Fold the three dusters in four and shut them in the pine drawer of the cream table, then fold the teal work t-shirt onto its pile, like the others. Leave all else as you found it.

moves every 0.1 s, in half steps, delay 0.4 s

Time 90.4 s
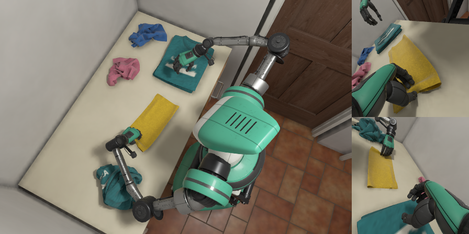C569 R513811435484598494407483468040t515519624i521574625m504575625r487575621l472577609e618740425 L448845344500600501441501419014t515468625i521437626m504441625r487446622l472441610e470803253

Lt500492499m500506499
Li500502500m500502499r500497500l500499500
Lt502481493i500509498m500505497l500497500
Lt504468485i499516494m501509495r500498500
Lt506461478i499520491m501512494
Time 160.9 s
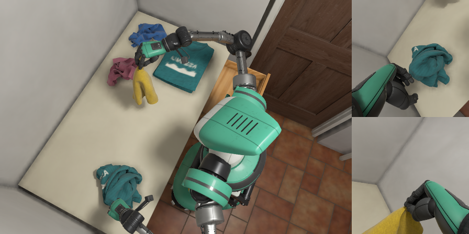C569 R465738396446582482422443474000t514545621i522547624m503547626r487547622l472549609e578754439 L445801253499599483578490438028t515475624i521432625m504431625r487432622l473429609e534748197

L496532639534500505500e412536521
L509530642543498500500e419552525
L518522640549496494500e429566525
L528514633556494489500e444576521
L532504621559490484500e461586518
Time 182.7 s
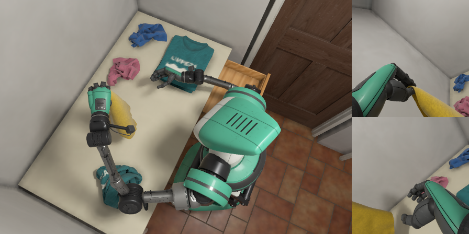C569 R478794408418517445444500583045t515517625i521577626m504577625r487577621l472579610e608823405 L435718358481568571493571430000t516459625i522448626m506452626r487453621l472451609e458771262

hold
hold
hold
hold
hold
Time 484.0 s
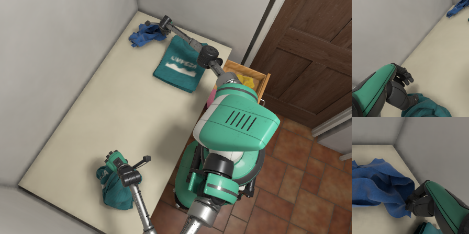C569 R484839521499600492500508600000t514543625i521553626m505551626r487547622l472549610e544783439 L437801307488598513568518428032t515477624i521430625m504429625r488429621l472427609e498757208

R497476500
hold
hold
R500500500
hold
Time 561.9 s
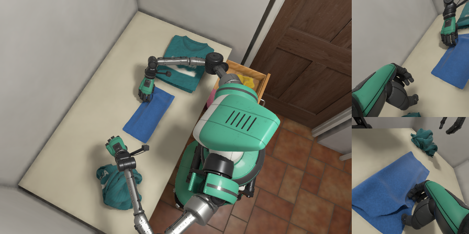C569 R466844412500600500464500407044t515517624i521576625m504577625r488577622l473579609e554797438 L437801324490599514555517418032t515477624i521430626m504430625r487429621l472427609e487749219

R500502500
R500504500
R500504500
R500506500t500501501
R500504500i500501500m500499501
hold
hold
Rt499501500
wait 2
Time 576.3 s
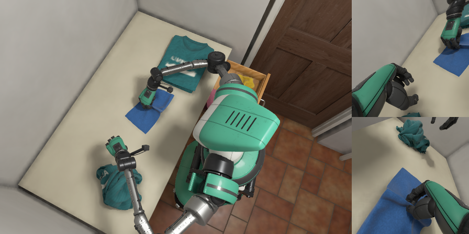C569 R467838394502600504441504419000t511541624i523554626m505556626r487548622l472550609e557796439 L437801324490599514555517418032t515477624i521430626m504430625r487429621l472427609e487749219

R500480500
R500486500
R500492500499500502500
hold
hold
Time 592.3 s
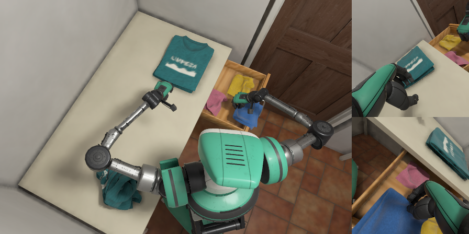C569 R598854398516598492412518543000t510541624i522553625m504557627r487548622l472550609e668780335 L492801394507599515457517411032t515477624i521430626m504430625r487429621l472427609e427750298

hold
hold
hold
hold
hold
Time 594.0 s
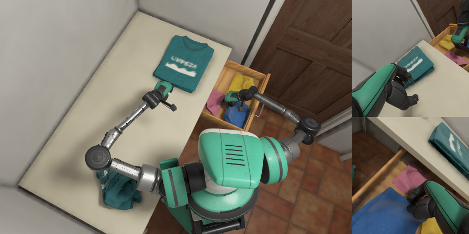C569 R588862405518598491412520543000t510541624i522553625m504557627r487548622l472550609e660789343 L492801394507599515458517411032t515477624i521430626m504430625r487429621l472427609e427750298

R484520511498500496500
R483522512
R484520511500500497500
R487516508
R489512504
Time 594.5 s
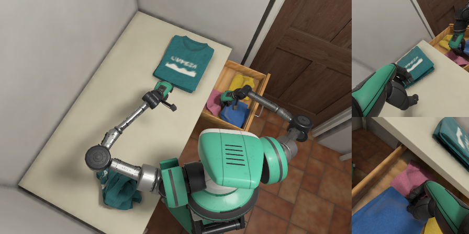C569 R583867408522597489413524542000t510541624i522553625m504557627r487548622l472550609e654794347 L492801394507599515458517411032t515477624i521430626m504430625r487429621l472427609e427750298

R495506504
hold
hold
hold
hold
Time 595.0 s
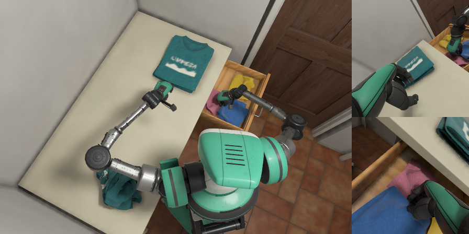C569 R580872410523597488413526542000t510542624i522553625m504557627r487548622l472550609e649798351 L492801394507599515457517411032t515477624i521430626m504430625r487429621l472427609e427750298

hold
hold
hold
hold
hold
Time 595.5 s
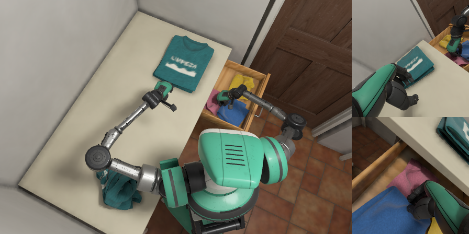C569 R580872410523597488413526542000t510542624i521553625m504557627r487548622l472550609e648798351 L492801394507599515458517411032t515477624i521430626m504430625r487429621l472427609e427750298

Rt510535481i498481491m501486493l500500501
Rt508520491i499492496m501495496r499507501l499507502
Rt506495499i500508499m501507498r500513501l499514501
R500498500t505482501i500516500m501514499r500524501l500521500
Rt505478501i499517500m500514499r501518500l501514499
Rt501484501m500508500r501510499l501507499
Rt500494500i500504500l501504499
Rt500500501
Rt500501500i500499500
Rt500501500
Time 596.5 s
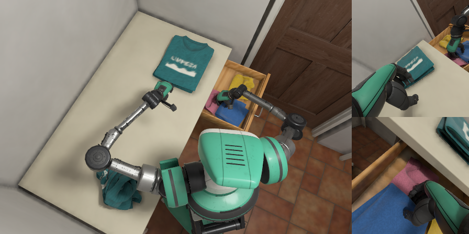C569 R580872410523597488413526542031t515524624i521570625m504571625r487571623l472570610e648798351 L492801394507599515458517411032t515477624i521430626m504430625r487429621l472427609e427750298

R498498499
hold
R499496502
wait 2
R498498499
hold
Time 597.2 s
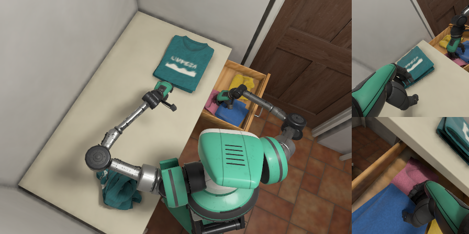C569 R580872410523597488413526542034t515522624i521572625m504572625r488572622l472574609e648798351 L492801394507599515458517411032t515477624i521430626m504430625r487429621l472427609e427750298

hold
R500498500
hold
R500498500
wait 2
R497486500502500501500
R493470502503500502500
R495452504504500505500
R499442502502500507500
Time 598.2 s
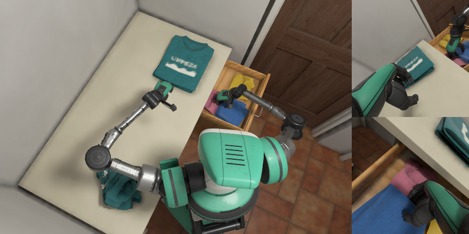C569 R579871410523597488413526542034t515522624i521572625m504572625r488572622l472574609e648798351 L492801394507599515458517411032t515477624i521430626m504430625r487429621l472427609e427750298

R506434499504500508500
R511432496504500511500
R518432493506500512500e538460479
R522436491506500512500e539462474
R527444490505500514500e537464470
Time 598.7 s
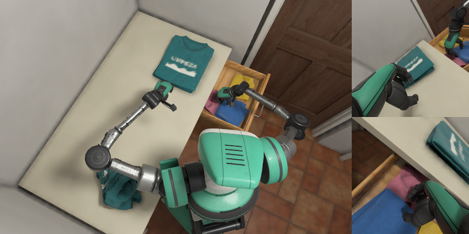C569 R578862411520598491412522543034t515522624i521572625m504572625r488572622l472574609e651795350 L492801394507599515457517411032t515477624i521430626m504430625r487429621l472427609e427750298

R530452487505500514500e536468465
R534456488505500514500
R539460484506500515500
R546462482506502515500
R550464480506502515500
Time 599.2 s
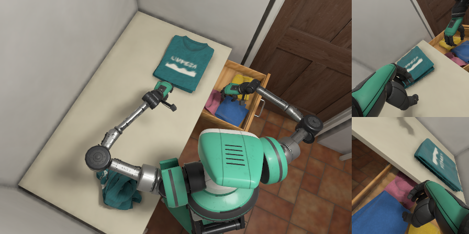C569 R583844409508600497410509543034t515522624i521572625m504572625r488572622l472574609e660786344 L492801394507599515457517411032t515477624i521430626m504430625r487429621l472427609e427750298

R556468479506500515500
R560472477506500515500
R566478475506500515500
R569482471505500514500
R560486477504500511500
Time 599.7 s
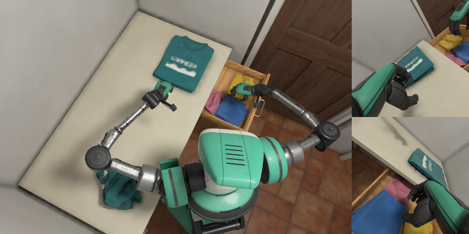C569 R594834404495600503410494544034t515522624i521572625m504572625r488572622l472574609e670774331 L492801394507599515457517411032t515477624i521430626m504430625r487429621l472427609e427750298

R542492484503500510500
R523496492
hold
R500500500500500500500
hold
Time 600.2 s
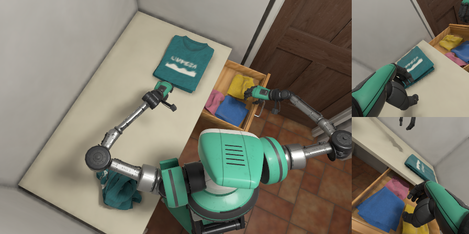C569 R609829398484598509412482543034t515522624i521571625m504572625r488572622l472574609e675758316 L492801394507599515457517411032t515477624i521430626m504430625r487429621l472427609e427750298

hold
R516500495498500496500
R535504494498500493500
R554508491496500492500
R566514489494500488500
R573520489492500487500
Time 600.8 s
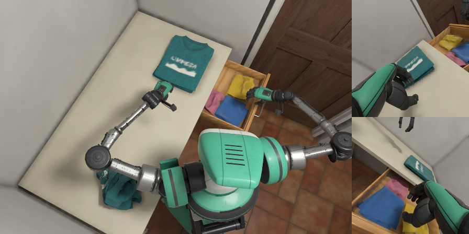C569 R612828397481598509412479543034t515522624i521571625m504572625r488572622l472574609e675757314 L492801394507599515458517411032t515477624i521430626m504430625r487429621l472427609e427750298

R567524490492500487500
R563528492494500488500
R560532493494500488500
R560538493496500492500
R560544493498500493500
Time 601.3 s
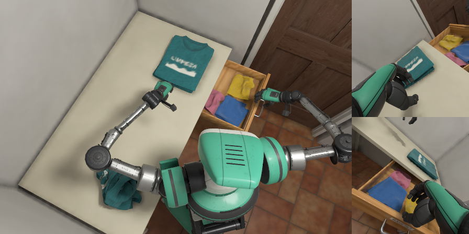C569 R624831395489599506411487543034t515522624i521571625m504572625r488572622l472574609e675754311 L492801394507599515457517411032t515477624i521430626m504430625r487429621l472427609e427750298

R556554495
R550560497498500496500
R538564499
R527566500500500497500
R519570502
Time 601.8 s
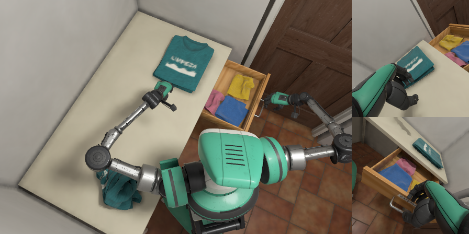C569 R643841393498600501410498544034t515522624i521571625m504572625r488572622l472574609e675755311 L492801394507599515458517411032t515477624i521430626m504430625r487429621l472427609e427750298

R513572502
R506574502
R500568503
R489554504
R482536507
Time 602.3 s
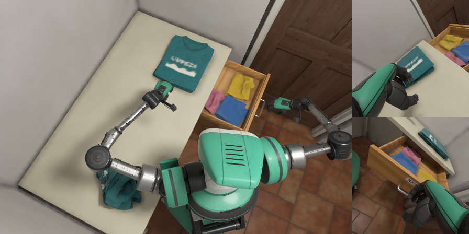C569 R652858393500600500410500544034t515522624i521571625m504572625r488572622l472574609e675762317 L492801394507599515458517411032t515477624i521430626m504430625r487429621l472427609e427750298

R486518505
hold
hold
R492500504
R483500510
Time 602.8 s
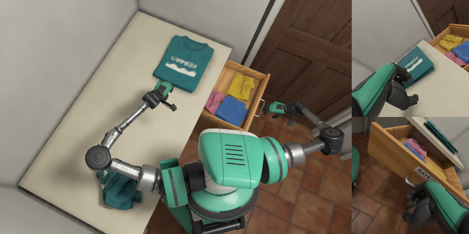C569 R651874394500600500410500544034t515522624i521571625m504572625r488572622l472574609e673771324 L492801394507599515458517411032t515477624i521430626m504430625r487429621l472427609e427750298

R469500514500500503500m499502501
R462502517502500504500
R460502520502500504500m499505501
R460500520502500504500m500506501
R459500522502500504500
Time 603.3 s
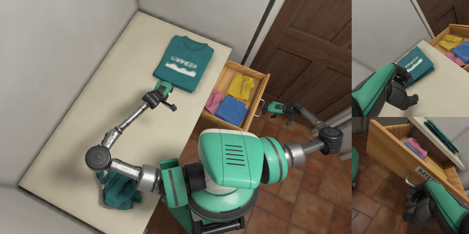C569 R650875395500600500410500544033t515522624i521571625m504568624r488572622l472574609e673772324 L492801394507599515457517411032t515477624i521430626m504430625r487429621l472427609e427750298

R459500522502500504500m500507501
R459500522502500504500
R460498520502500504500
R460498520502500504500m499506501
R460498520504500505500
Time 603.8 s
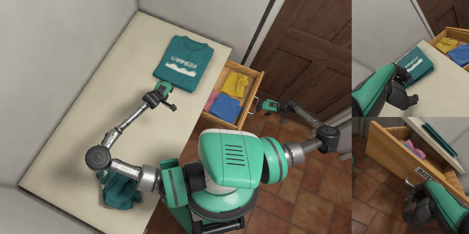C569 R640875399496600502410495544033t515522624i521571625m504569625r488572622l472574609e672775327 L492801394507599515457517411032t515477624i521430626m504430625r487429621l472427609e427750298

R459498522504498505500
R457500520502498504500m500506501
R459498522502500504500
R460498520502500504500
R460498520504500505500m500505501
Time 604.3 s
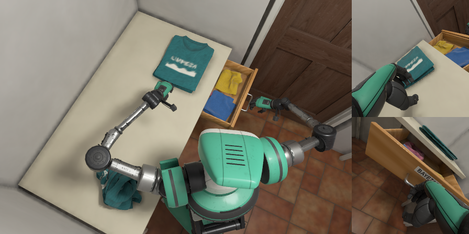C569 R631875404492600503411492544034t515522624i521571625m504571625r488572622l472574609e670779330 L492801394507599515457517411032t515477624i521430626m504430625r487429621l472427609e427750298

R458500519504500505500
R461500518502500507500
R460500520504500508500m500505501
R460500520504500508500
R458498519504500508500e487510518
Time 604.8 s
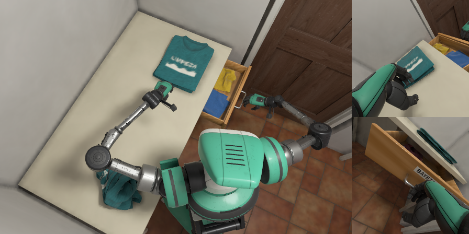C569 R620875409488599506411486543034t515522624i521571625m504572625r488572622l472574609e668782334 L492801394507599515457517411032t515477624i521430626m504430625r487429621l472427609e427750298

R458498519505500506500e487510518
R460498520505500506500e485518514
R460498520504500508500e484526508
R460498520504500508500e484528508
R458500519502498507500m500504501e484528505
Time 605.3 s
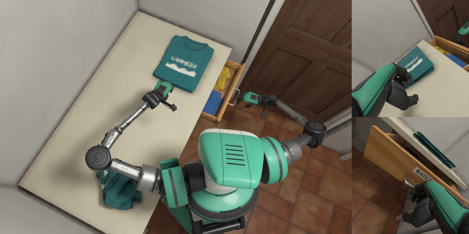C569 R610876414481598509412479543034t515522624i521571625m504572626r488572622l472574609e665787337 L492801394507599515457517411032t515477624i521430626m504430625r487429621l472427609e427750298

R458500519504500505500
R460498520505500506500
R461498518504500508500
R466498515502500507500
R474498511502500504500e488520503
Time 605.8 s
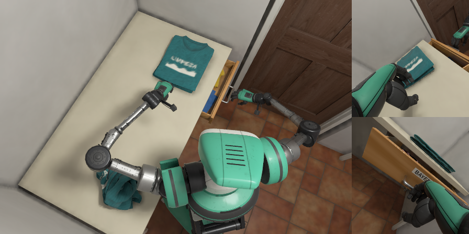C569 R601876419475596512414472542034t515522624i521571625m504571626r488572622l472574609e661793340 L492801394507599515457517411032t515477624i521430626m504430625r487429621l472427609e427750298

R485498506m500506500
hold
R496496502
hold
hold
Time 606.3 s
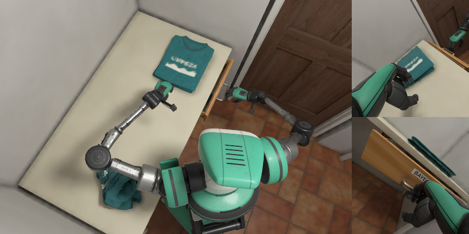C569 R592876423470594514415467542034t515522624i521571625m504571626r488572622l472574609e657798342 L492801394507599515457517411032t515477624i521430626m504430625r487429621l472427609e427750298

R493496502
R492496504
R491496506502498501500m500506501
R491496506
R489496504
R489496504
R489496504
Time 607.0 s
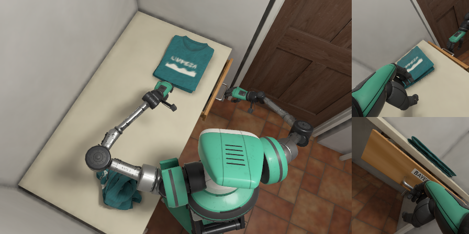C569 R591876423470594515416467542034t515522624i521571625m504571625r488572622l472574609e656799342 L492801394507599515457517411032t515477624i521430626m504430625r487429621l472427609e427750298

R491496506m500506502
R491496506
R489496504
R489496504
R490496503
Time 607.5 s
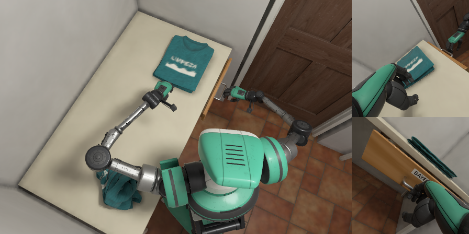C569 R590876424470594515415466541034t515522624i521571625m504571625r488572622l472574609e655799343 L492801394507599515457517411032t515477624i521430626m504430625r487429621l472427609e427750298

R492498504m500504500
R491498506
R491496506
R491496506
R489496504
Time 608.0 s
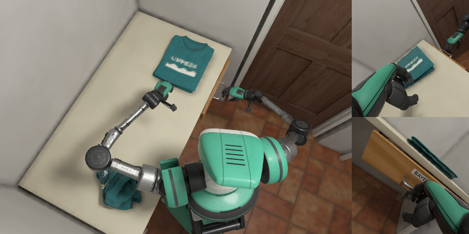C569 R588876425470594515415466541035t515522624i521571625m504572626r488572622l472574609e654800343 L492801394507599515457517411032t515477624i521430626m504430625r487429621l472427609e427750298

R489496504
R490498503
R490498503
R489498504
R489496504
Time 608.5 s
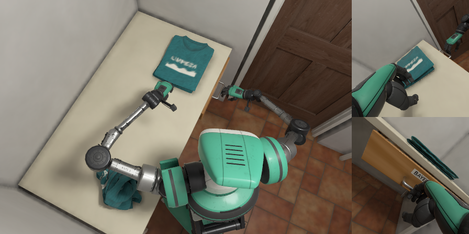C569 R586876426470594515415466541034t515522624i521571625m504571625r488572622l472574609e653800344 L492801394507599515457517411032t515477624i521430626m504430625r487429621l472427609e427750298

R491496506
R492496504
R489498504
R488498506
R488498506m500508502
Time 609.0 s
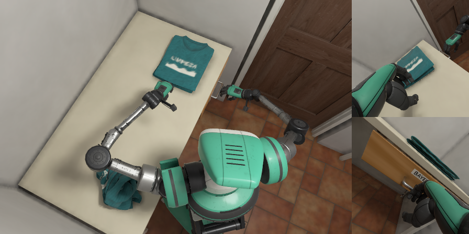C569 R584876427469594515415466541034t515522624i521571625m504571625r488572622l472574609e652801345 L492801394507599515457517411032t515477624i521430626m504430625r487429621l472427609e427750298

R486498505m499510502
R485500506500498500500m499512503
R500500500500500500500m499514503
Rm499516503
Rm499515502
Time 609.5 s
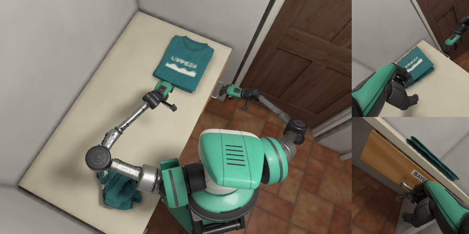C569 R584876427469594515416466541032t515522624i521571625m504567624r488572622l472574609e651801345 L493801394507599515457517411032t515477624i521430626m504430625r487429621l472427609e427750298

hold
hold
Rm499513502
R500496500498498499500m499513502
R517492490498498496500
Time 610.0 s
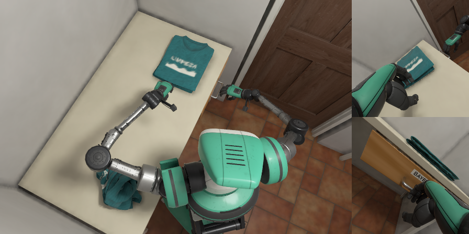C569 R584876427469594516416465541033t515522624i521571625m504570625r488572622l472574609e652801345 L492801394507599515457517411032t515477624i521430626m504430625r487429621l472427609e427750298

R532482481495498494500m500512501
R539472474493500490500m500504500
R538454473492500487500m501492499
R526434475494500485500m501489498
R515420476492498484500
R505408476491498486500
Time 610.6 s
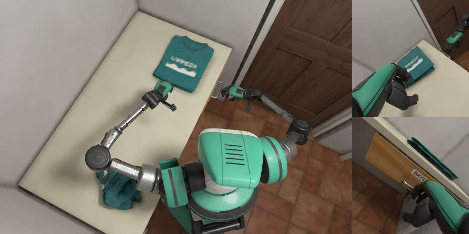C569 R588874424472595513414469541040t515522624i521571625m503583627r488572622l472574609e655798344 L492801394507599515458517411032t515477624i521430626m504430625r487429621l472427609e427750298

R500402477491500486500
R496402479492500487500
R493406480493500490500
R490412477493502492500
R485414476495504494500
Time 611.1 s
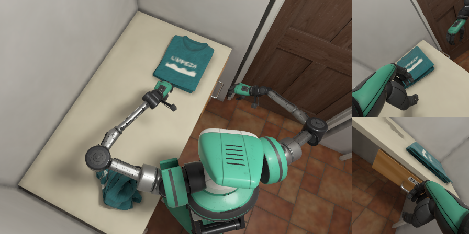C569 R594855417486599507411484543034t515522624i521571625m504572625r488572622l472574609e664783340 L492801394507599515458517411032t515477624i521430626m504430625r487429621l472427609e427750298

R485416474496504495500
R486416472498504496500
R484416471497504498500
R483416470495504496500
R481418466496504495500
